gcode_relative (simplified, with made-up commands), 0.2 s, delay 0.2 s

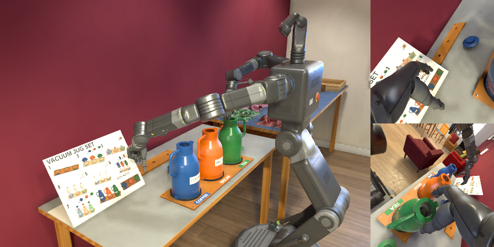R 325 18 283, 0 0 -100, -21 98 0, 92, tips 15 -7 124, 24 101 125, 6 100 125, -10 40 66, -21 39 59. L 486 571 164, 0 0 -100, -86 51 0, 92, tips 15 6 125, 23 -101 125, 6 -100 125, -10 -41 66, -21 -39 59. Base. Camera -452 1506 811, 56 -76 -33, -81 -58 -2

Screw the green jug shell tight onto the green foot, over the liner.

T1 G91 G1 X0.5 Y0.5 Z-13.3 A0.3 B-0.4 C11.1 S92.2
T2 G91 G1 X0.1 Y0.3 Z-0.2 A0.0 B0.0 C0.0 S92.0
